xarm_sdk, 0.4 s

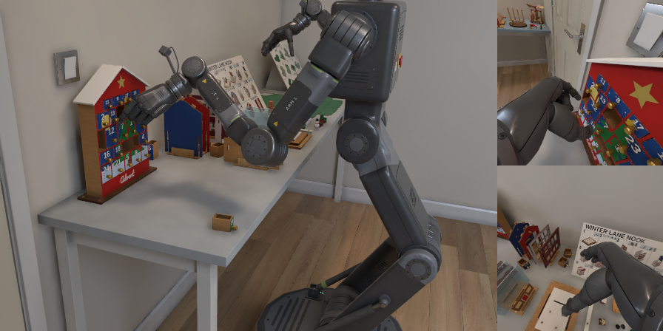R 383 -461 337, 0 50 -86, 100 0 0, 96, tips 15 -12 123, 21 106 124, 4 106 125, -13 107 122, -28 104 102. L 574 285 230, 71 -5 -70, -9 -100 -2, 37, tips 15 -11 125, 15 -83 126, 6 -43 74, -10 -40 66, -21 -39 60. Base. Camera -179 1388 587, 32 -88 -35, -94 -35 3
right.set_servo_cartesian([382.8, -461.1, 337.1, -179.9, -30.1, 90.1])
right.set_gripper_position(850)
right.move_thumb(14.9, -12.0, 123.1)
right.move_index(21.1, 105.7, 124.2)
right.move_middle(3.9, 106.3, 125.3)
right.move_ring(-12.5, 106.7, 121.6)
right.move_little(-28.2, 104.4, 102.2)
left.set_servo_cartesian([574.4, 285.3, 229.7, -178.4, -45.4, -6.4])
left.set_gripper_position(328)
left.move_thumb(15.0, -11.1, 124.6)
left.move_index(14.8, -82.8, 125.6)
left.move_middle(6.4, -43.4, 74.1)
left.move_ring(-9.7, -40.2, 65.8)
left.move_little(-21.5, -38.7, 59.6)
base.move(0.0, 0.0, 0.0)

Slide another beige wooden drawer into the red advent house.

right.set_servo_cartesian([381.7, -461.3, 337.4, -179.9, -30.2, 90.1])
left.set_servo_cartesian([546.1, 167.0, 257.9, -169.6, -40.0, -32.8])
left.set_gripper_position(327)
left.move_thumb(15.0, -11.3, 124.6)
left.move_index(14.9, -83.0, 125.7)
left.move_middle(6.4, -43.6, 73.3)
left.move_ring(-9.7, -40.1, 65.7)
left.move_little(-21.1, -39.2, 59.3)
base.move(0.1, 0.0, 0.0)
